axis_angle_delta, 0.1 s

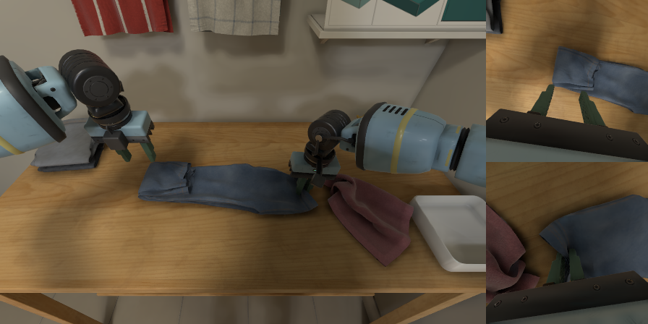R 588 -166 17, 0 9 -100, 1 100 9, 11. L 585 244 151, 17 -1 -98, 0 -100 1, 49. Base. Head 0 45. Camera 191 0 522, 71 0 -71, 0 -100 0

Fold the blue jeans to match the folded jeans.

right position: -0.1 0.4 -0.5; rotation: -0.42 0.69 -0.59 0.5; gripper: 0.7
left position: 0.1 0.0 0.0
base: 0.0 0.0 0.0
